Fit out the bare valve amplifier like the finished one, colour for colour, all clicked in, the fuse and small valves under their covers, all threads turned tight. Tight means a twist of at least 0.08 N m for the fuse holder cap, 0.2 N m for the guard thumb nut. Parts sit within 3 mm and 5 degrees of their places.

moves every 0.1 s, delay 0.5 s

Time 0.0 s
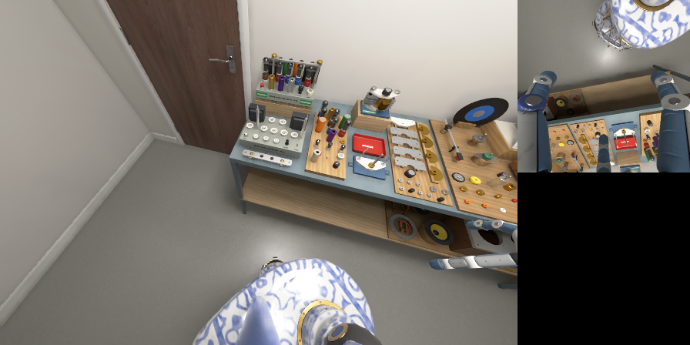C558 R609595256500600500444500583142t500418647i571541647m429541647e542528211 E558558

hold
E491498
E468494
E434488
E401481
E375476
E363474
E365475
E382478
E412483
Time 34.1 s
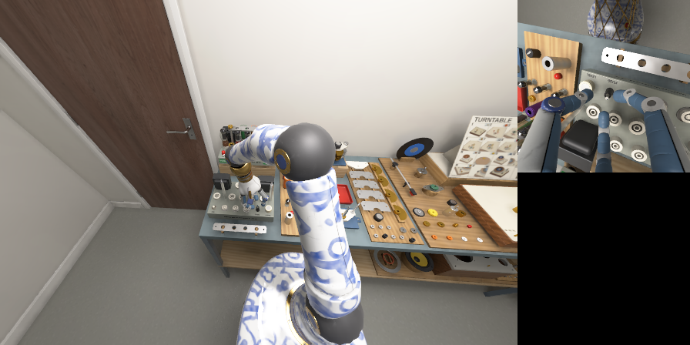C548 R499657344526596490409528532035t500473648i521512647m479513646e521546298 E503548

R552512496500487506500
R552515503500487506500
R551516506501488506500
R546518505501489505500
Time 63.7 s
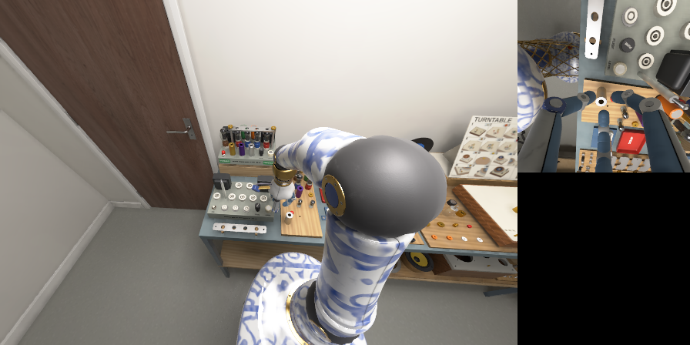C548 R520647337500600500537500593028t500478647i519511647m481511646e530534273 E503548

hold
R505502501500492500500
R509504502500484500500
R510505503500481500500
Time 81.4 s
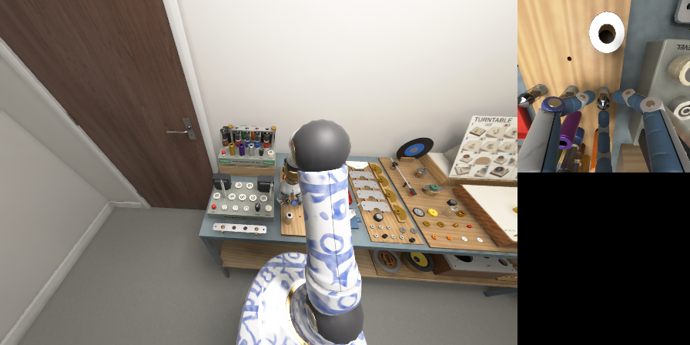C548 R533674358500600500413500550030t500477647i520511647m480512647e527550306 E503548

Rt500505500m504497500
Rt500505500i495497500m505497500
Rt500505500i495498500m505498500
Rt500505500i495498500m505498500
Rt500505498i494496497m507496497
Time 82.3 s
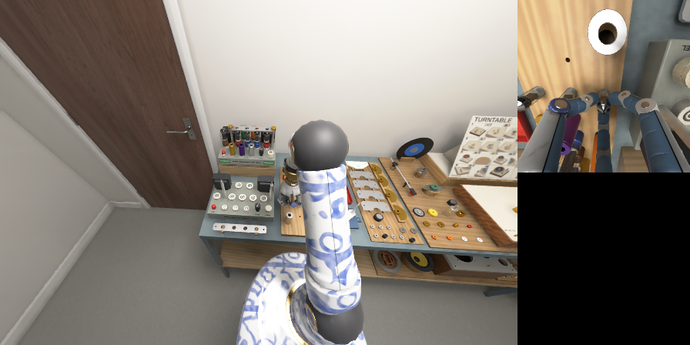C548 R533674358500600500413500550017t500484647i515509647m485509648e527550306 E503548

Ri468480472
hold
hold
R500488500
R500475500
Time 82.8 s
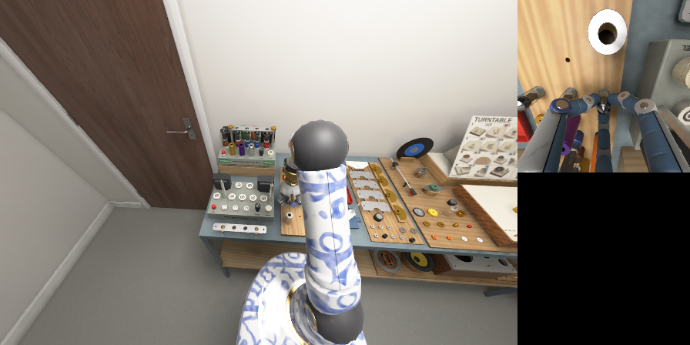C548 R533675358500600500413500550013t500486646i513508646m487507646e527550306 E503548

R500462500
R500455500
R499450500
R497448499500499500500
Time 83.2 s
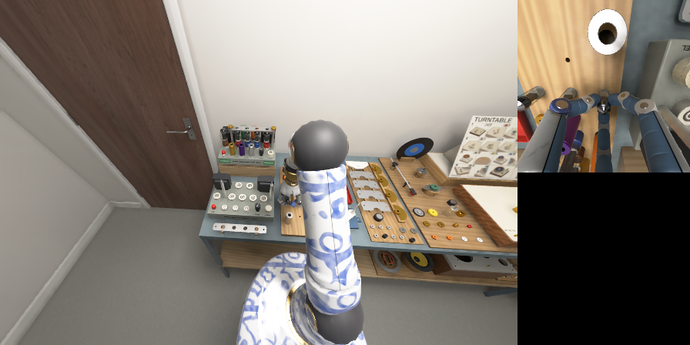C548 R533675358500600500413500550013t500486646i513508646m487508646e527550306 E503548

R489452494500497500500
R479459490499493500500
R467470484499488500500
R459479481499485500500
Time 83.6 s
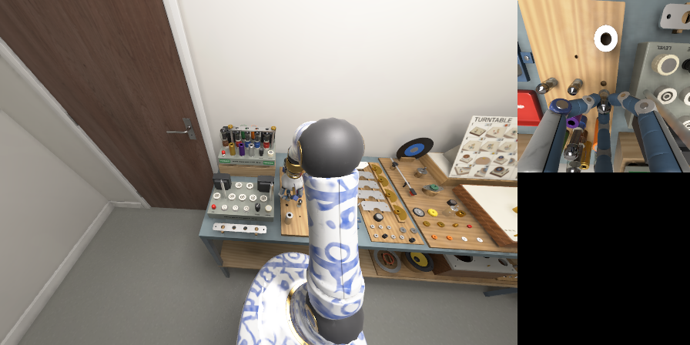C548 R533660358500600500413500550013t500486646i513508646m487508646e528544297 E503548

R454485479500483500500
R453489480500482500500
R451495483499482500500
R450500488499483501500
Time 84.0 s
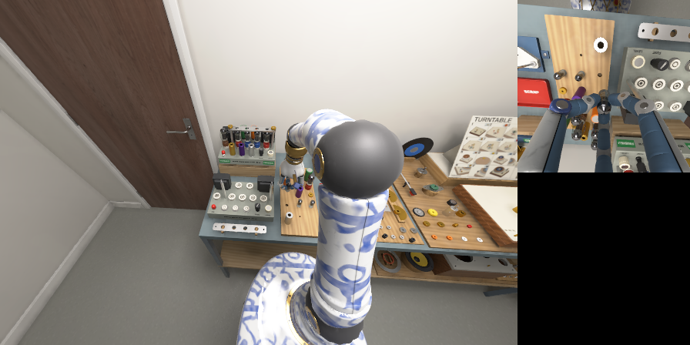C548 R528640356500600500411500545013t500486646i513508646m487508646e531537285 E503548

R449506493499483501500t500525483i469479472
R449511497500483501500
R450518503500484500500e473511517
R452522507500484501500e470514520
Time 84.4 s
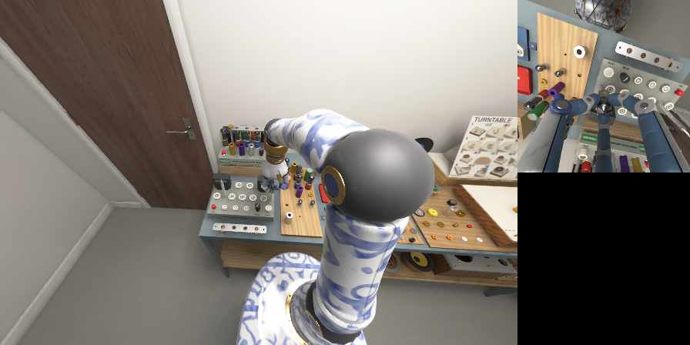C548 R508633346501600501402501519013t500486646i513508646m487508646e530535276 E503548

R453524509500484501500
R456525509500485501500
R463530508501487501500
R471534506501490501500
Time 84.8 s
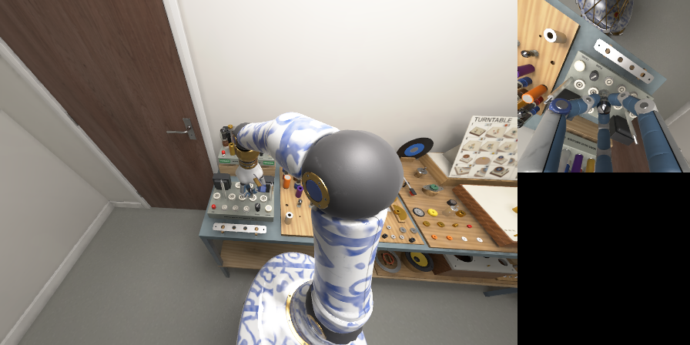C548 R489635343501600500400501497013t500486646i513508646m487507646e524537279 E503548

R483531504501494501500
R493524502
R499514501500500500500
R501506501
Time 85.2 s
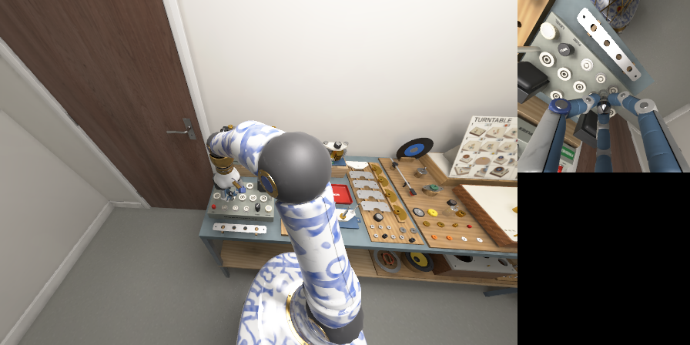C548 R469645345501600499403500474013t500486645i513508646m487507646e511544288 E503548

hold
R501500500
hold
hold
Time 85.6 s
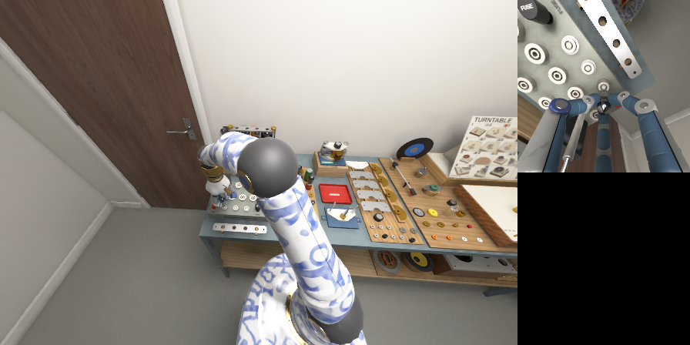C548 R460658347500600500406500465013t500486645i513508646m487507646e503551295 E503548

R501504499
R502507498
R502507499
R500505500
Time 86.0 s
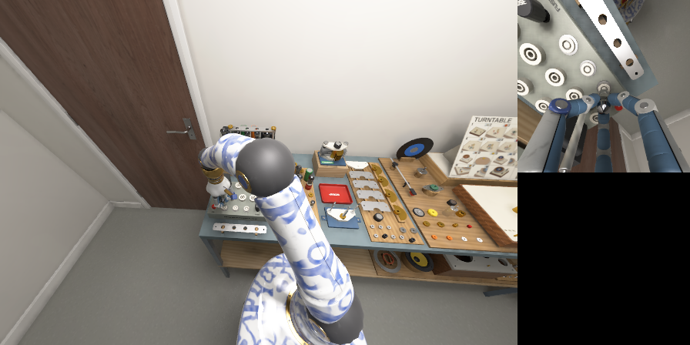C548 R460659347500600500406500465013t500486645i513508646m487507646e503551295 E503548

R499503501
hold
R498503502
Ri469479473m532481473
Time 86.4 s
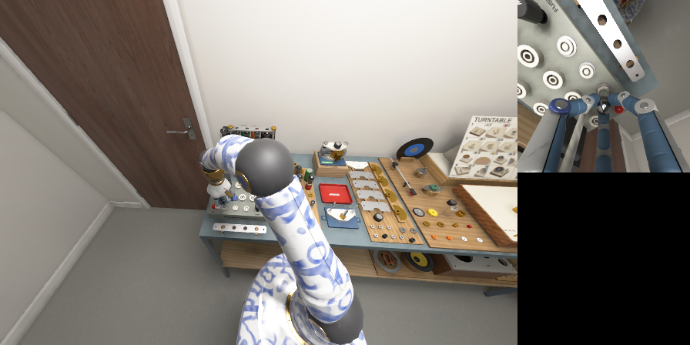C548 R461661347500600500406500465013t500486645i513508646m487507646e503552296 E503548

R500504500
R501502499
hold
R501500500
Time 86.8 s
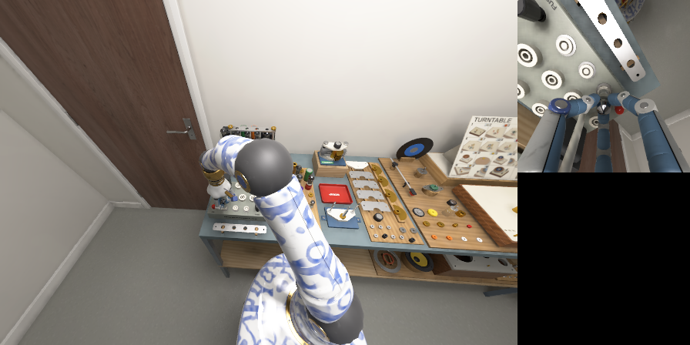C548 R460662347500600500406500465013t500486645i513507645m487507646e503552296 E503548

hold
hold
R500505500
R500509500
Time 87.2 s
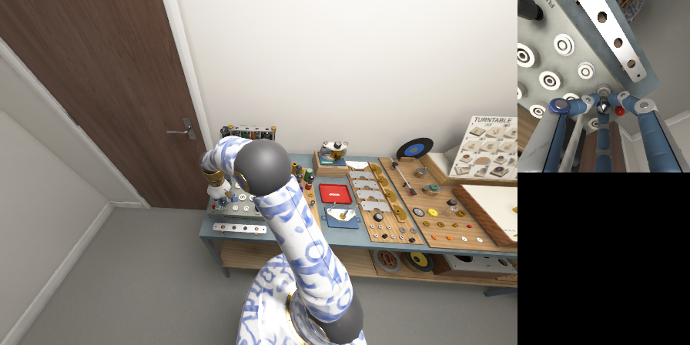C548 R460663347500600500406500465013t500485645i513507646m487507646e502553297 E503548

R500513500
R500516500500500500500t500526483i468482473m532482473
R501515500
hold
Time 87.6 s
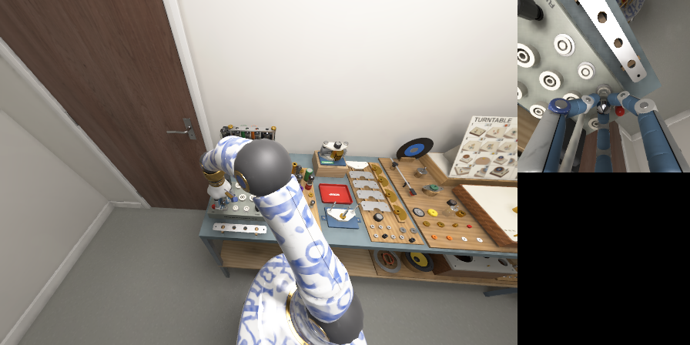C548 R460663347500600500406500465013t500485645i513507646m487507646e503553297 E503548

hold
hold
R500509500
R500505500
